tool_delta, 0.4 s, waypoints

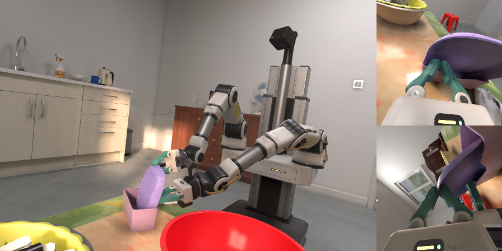R -75 183 695, -59 7 -81, 23 97 -9, 0. L -53 252 616, -86 25 -44, -46 0 89, 0. Camera 774, 1 7 100, 99 -12 0

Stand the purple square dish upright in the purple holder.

R499504498503500499499 L499500500500500500500
